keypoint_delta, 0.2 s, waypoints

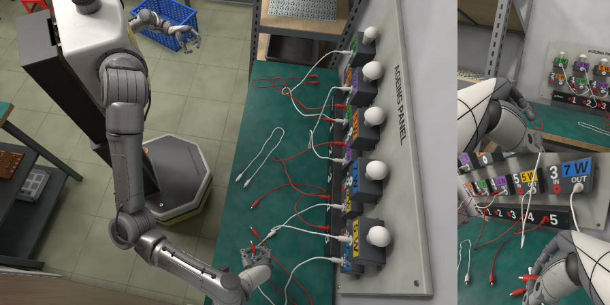R 56 950 127, -13 72 69, 99 4 14, 0, tips 18 40 122, 19 63 123, 7 48 67, -11 47 60. L -174 928 981, 48 52 -71, -86 43 -27, 11, tips 17 -32 122, 18 -70 124, 7 -47 80, -11 -44 71. Base. Camera 1868, -2 90 45, 100 2 0

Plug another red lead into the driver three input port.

R494492496525498508525498501t501513495i502487494m500499501r500500500 L500500500496502499504498501t500500500i500500499m500500500r500500500
